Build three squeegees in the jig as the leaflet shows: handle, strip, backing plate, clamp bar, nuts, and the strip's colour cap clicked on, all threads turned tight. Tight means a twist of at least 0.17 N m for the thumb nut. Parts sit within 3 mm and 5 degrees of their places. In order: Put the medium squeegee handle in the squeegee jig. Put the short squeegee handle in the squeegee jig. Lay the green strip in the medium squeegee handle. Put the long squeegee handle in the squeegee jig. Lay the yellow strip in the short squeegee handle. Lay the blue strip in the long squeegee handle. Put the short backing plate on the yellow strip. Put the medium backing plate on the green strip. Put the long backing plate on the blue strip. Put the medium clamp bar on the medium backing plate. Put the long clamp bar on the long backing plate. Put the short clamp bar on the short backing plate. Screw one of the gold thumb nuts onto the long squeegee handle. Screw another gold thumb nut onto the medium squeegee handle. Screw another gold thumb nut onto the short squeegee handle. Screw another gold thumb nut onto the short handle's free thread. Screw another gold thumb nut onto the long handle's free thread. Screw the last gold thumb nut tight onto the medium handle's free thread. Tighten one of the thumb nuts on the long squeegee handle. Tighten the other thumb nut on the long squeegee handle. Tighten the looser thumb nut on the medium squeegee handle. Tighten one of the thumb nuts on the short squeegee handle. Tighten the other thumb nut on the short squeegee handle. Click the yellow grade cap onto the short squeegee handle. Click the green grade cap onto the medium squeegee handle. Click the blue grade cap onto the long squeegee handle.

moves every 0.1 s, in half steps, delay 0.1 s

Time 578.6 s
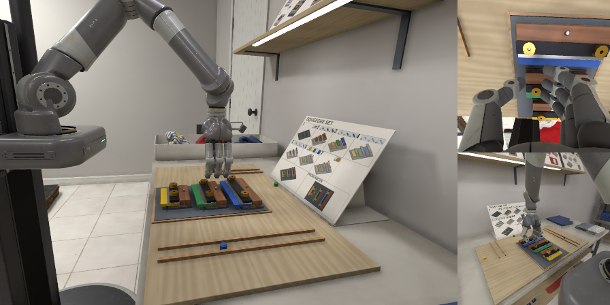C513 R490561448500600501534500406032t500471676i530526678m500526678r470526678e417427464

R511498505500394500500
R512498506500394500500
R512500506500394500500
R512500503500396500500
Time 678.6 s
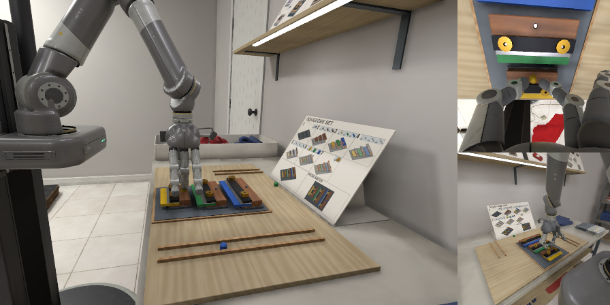C513 R467564426502600497525497403019t500478676i530622660m500520678r470622659e408420456

R502496499507500503500r500502499
hold
R499500498500500500500
hold
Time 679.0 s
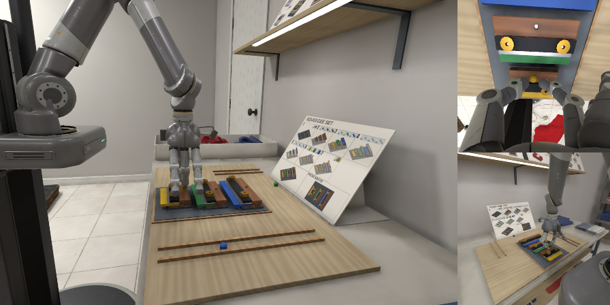C513 R467563426500600501526501403019t500478676i530625657m500520678r470625657e409419453

R500500500t500503500m500496500
Rt500504500m500495500
hold
Rt500504500m500495500
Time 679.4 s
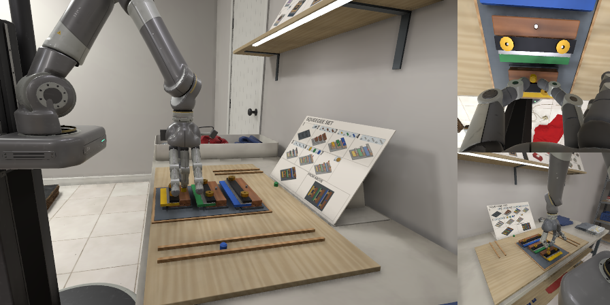C513 R467563426500600500526500403013t500481675i530625657m500517678r470625657e408419454

Rt500504500m500495500
Rt500504500m500495500
Rt500504500m500495500
Rt500504500m500495500
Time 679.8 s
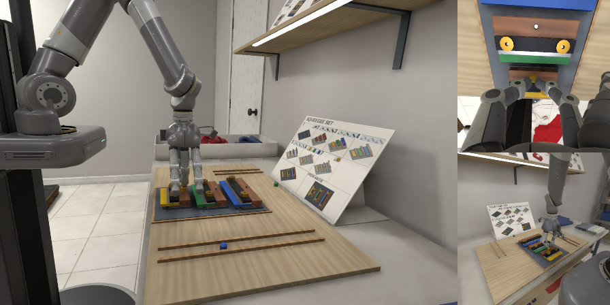C513 R467563426500600500526500403003t500485675i530625657m500511678r470625657e408419454

Rt500504500m500496500
Rt500504500
Rt500499500
R500506500t500507497i500497503m500486494r500498502
R500514500t500503499i500493506m500493497r500493506
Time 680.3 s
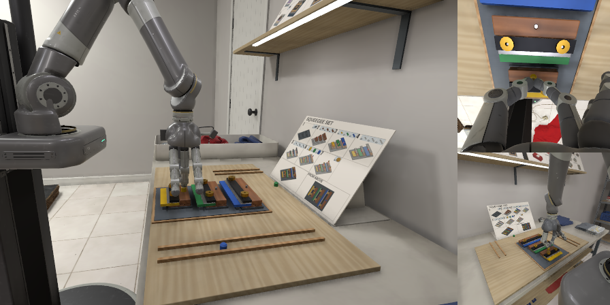C513 R467563426500600500526500403000t500488676i530625657m500509679r470625657e408419454

R500516500t500507497i500493506m500489495r500492506
R500518503t500504499i500492506m500492497r500492507
R498520501t500504499i500492506r500494504
R498524501i500495504
